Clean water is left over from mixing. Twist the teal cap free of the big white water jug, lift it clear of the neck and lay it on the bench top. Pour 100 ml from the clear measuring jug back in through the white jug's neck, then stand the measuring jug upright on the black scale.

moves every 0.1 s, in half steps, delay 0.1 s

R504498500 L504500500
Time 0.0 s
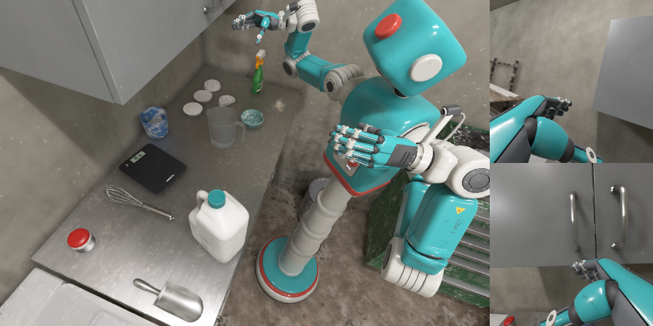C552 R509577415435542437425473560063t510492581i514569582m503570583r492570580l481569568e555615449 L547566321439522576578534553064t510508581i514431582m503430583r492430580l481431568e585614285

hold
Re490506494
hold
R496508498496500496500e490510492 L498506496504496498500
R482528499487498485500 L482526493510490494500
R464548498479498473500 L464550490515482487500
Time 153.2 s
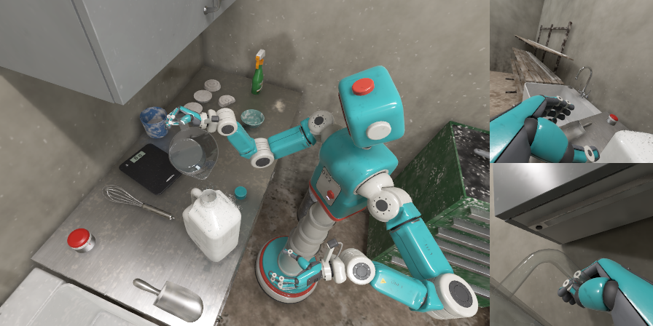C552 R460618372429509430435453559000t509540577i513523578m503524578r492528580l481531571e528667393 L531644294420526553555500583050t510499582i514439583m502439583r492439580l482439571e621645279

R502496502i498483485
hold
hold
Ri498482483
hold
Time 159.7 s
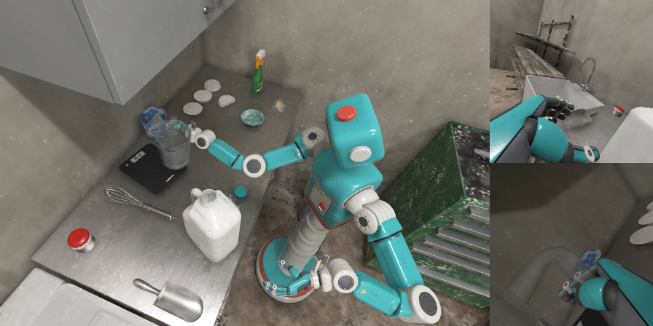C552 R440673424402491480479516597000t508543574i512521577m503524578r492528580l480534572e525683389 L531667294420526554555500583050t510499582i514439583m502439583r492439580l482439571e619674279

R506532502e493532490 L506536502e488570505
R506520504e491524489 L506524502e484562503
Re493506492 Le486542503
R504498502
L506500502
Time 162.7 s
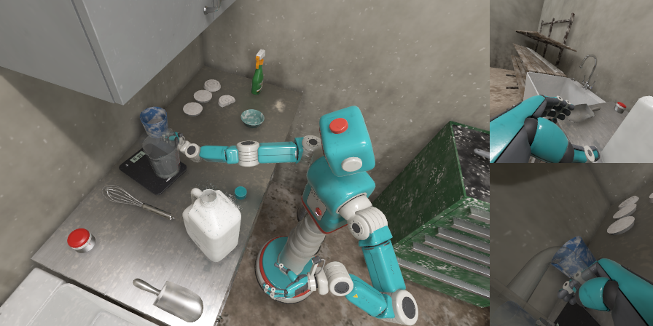C552 R434688426400499502502520598000t508543574i513524579m503525578r491531581l480536573e519675398 L531672294420526554555500583050t510499582i514439583m502439583r492439580l482439571e617687280

Rt501467508i501527504m499527504r500521500l501517500
Rt501465509i501521503m499526506r500513500l502513499
Rt500469508i501520504m499521505r501507499
Ri500515502m500508501l501503499
hold
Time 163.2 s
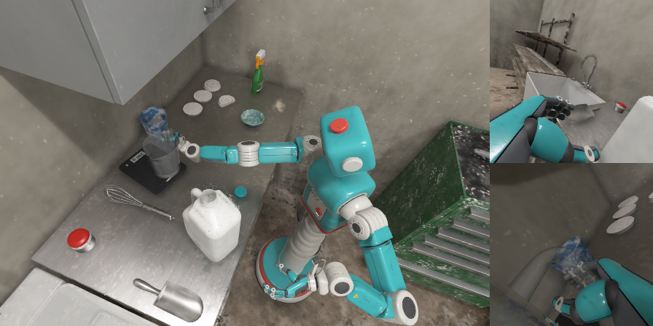C552 R434688426400500502502520598028t510511582i514549583m502551583r491551580l482553572e519674398 L531672294420526554555500583050t510499582i514439583m502439583r492439580l482439571e616687280

Rt500499500
hold
hold
hold
hold
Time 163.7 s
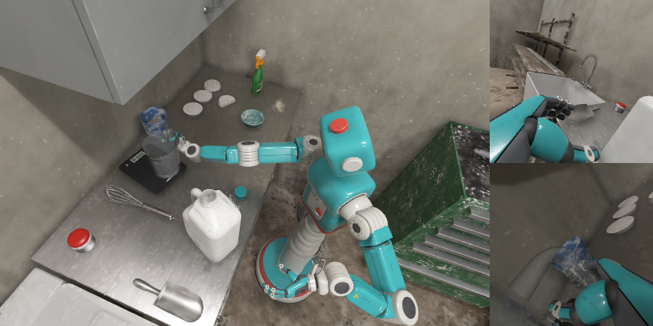C552 R434688426400500502502520598031t510510582i514552583m502551583r492552580l482554572e519674398 L531672294420526554555500583050t510499582i514439583m502439583r492439580l482439571e616687280

hold
R508496499
hold
R508498499
hold
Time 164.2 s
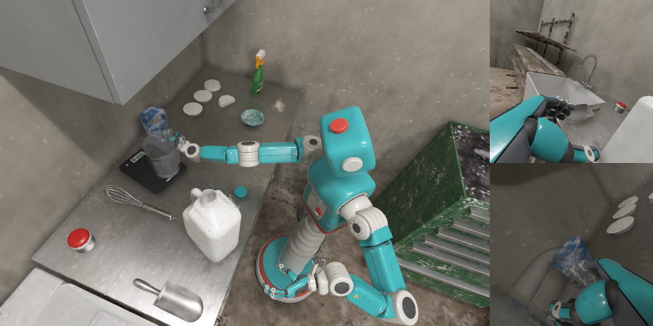C552 R434688426400500502502520598031t510510582i514552583m502551583r492552580l482554572e519674398 L531672294420526554555500583050t510499582i514439583m502439583r492439580l482439571e616687280

hold
R518502497500498500500
R532500498
R548496503
R561498506500502500500
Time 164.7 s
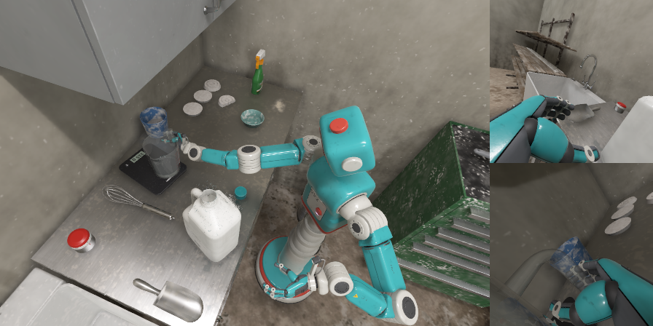C552 R438688425400500501501520598031t510510582i514552583m502551583r492552580l482554572e519673390 L531672294420526553555500583050t510499582i514439583m502439583r492439580l482439571e616687280

R567494507
R567486507e539584461
R555472512500504502500e529560484
R542458523500506502500e514532501
R534454530500508500500e503516512
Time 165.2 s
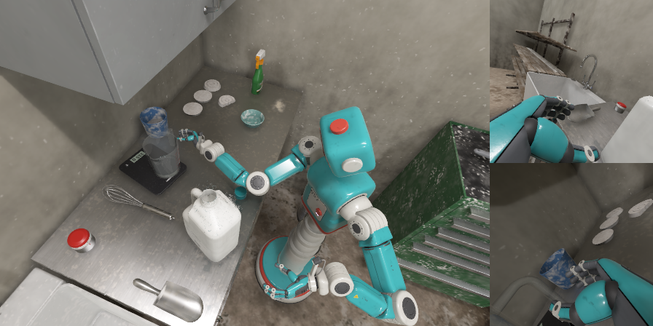C552 R453683428400499504504520598031t510510582i514552583m502551583r492552580l482554572e529691377 L531672294420526554555500583050t510499582i514439583m502439583r492439580l482439571e616687280

R530454532500508500500e499510516
R526458528500508500500e495506518
R524464524500506500500e495506516
R519472519e495504514
R513480513500502500500e497502510
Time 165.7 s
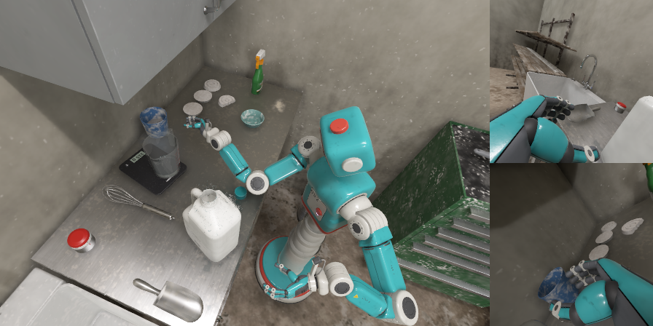C552 R460673434400500510509520597031t510510582i514552583m502551583r492552580l482554572e528694381 L531672294420526554555500583050t510499582i514439583m502439583r492439580l482439571e616687280

R509490507e498498506
R504496506500502502500e500498502
hold
hold
hold
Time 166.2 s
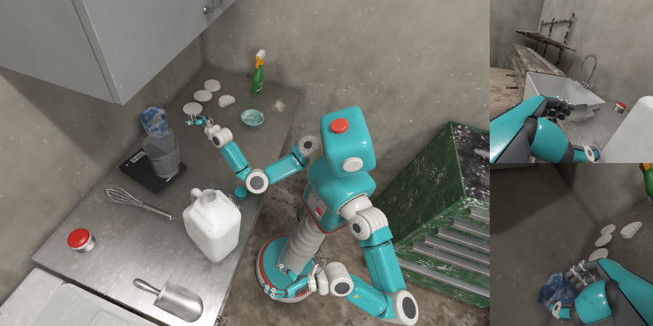C552 R460672435401499511510520597031t510510582i514552583m502551583r492552580l482554572e528694382 L531672294420526554555500583050t510499582i514439583m502439583r492439580l482439571e616687280

hold
hold
R498500502
hold
hold
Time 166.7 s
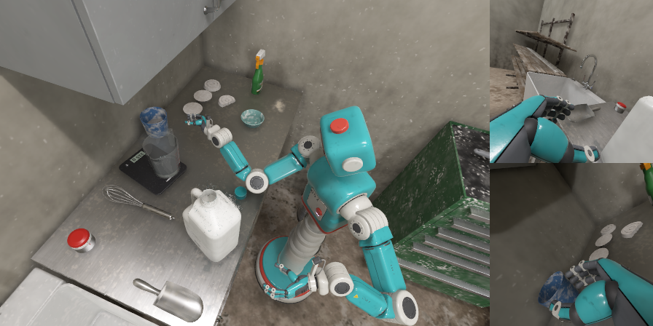C552 R460672435401499511510520597031t510510582i514552583m502551583r492552580l482554572e528694382 L531672294420526554555500583050t510499582i514439583m502439583r492439580l482439571e616687280

hold
R502498504 L504498502
R502490504e498482496 L504488502e490506503
R504474502e499462490 L504474502e486502507
R504460502e499446488 L504460502e487488509
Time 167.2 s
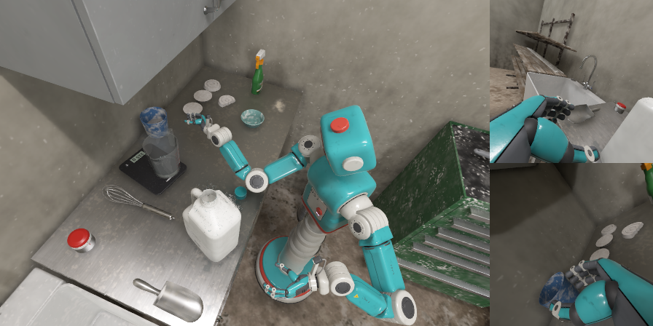C552 R460669435401499511510520597031t510510582i514552583m502551583r492552580l482554572e528690381 L531669294420526554555500583050t510499582i514439583m502439583r492439580l482439571e615687281

R504450504e497436490 L504450502e484476507
R502446502e497434490 L504446502e482470505
R502452502e500440494 L502452502e486470505
R502458502e502444496 L502456502e488470507
R502458502e502444496 L502458502e490468507
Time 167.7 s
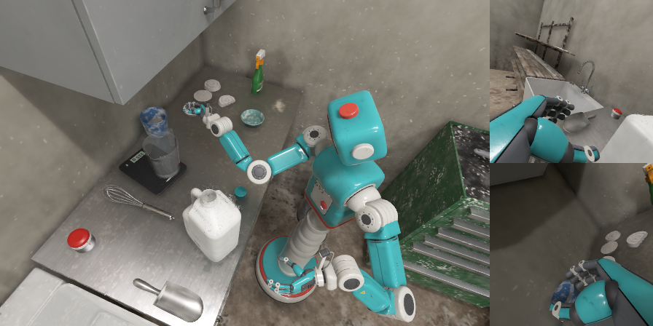C552 R460656435401499511510520597031t510510582i514552583m502551583r492552580l482554572e528674380 L531656294420526554555500583050t510499582i514439583m502439583r492439580l482439571e612679283

R504456502e502442494 L502456502e490468507
R504454504e500440494 L502454502e488468507
R502458504e500442496 L502458502e490470507
R502468502e502448496 L502468502e493476511
R502482502e502462494 L502482500e495488512
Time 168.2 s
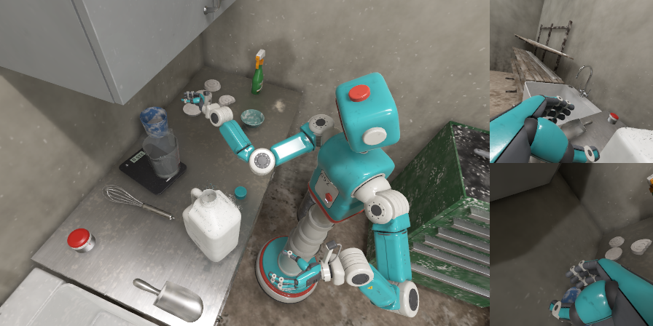C552 R460645435401499511510520597031t510510582i514552583m502551583r492552580l482554572e528659378 L531645294420526554555500583050t510499582i514439583m502439583r492439580l482439571e610671285

Re500480496 Le493500509
hold
hold
R504498502
L504498504
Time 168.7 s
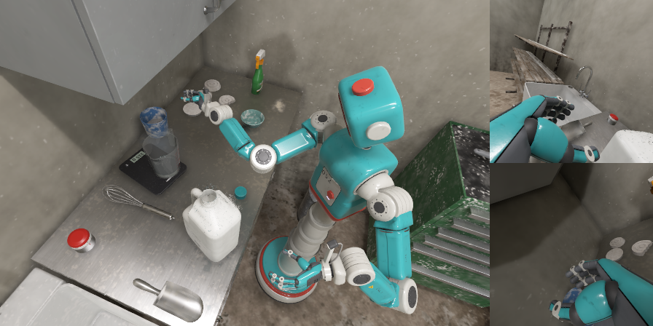C552 R459644435401499511510520597031t510510582i514552583m502551583r492552580l482554572e528656378 L531645294420526554555500583050t510499582i514439583m502439583r492439580l482439571e610671286

hold
hold
hold
hold
hold
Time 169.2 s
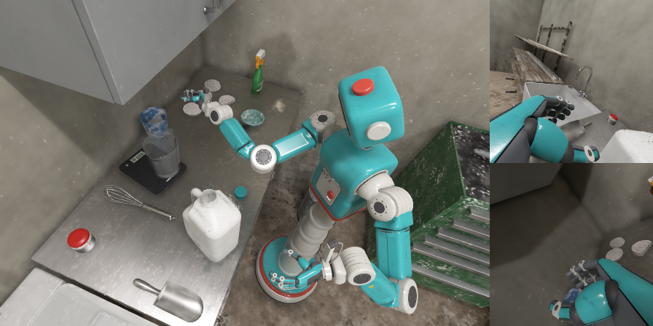C552 R460644435401499511510520597031t510510582i514552583m502551583r492552580l482554572e528657378 L531645294420526554555500583050t510499582i514439583m502439583r492439580l482439571e610671286

hold
hold
hold
hold
hold
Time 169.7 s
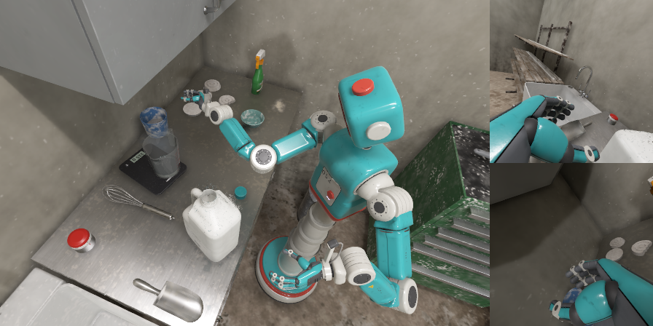C552 R460644435401499511510520597031t510510582i514552583m502551583r492552580l482554572e528657378 L531645294420526554555500583050t510499582i514439583m502439583r492439580l482439571e610671286

hold
hold
hold
hold
hold
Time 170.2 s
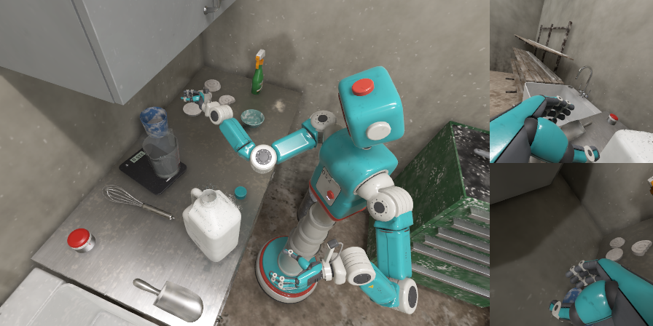C552 R460644435401499511510520597031t510510582i514552583m502551583r492552580l482554572e528657378 L531645294420526554555500583050t510499582i514439583m502439583r492439580l482439571e610671286

done
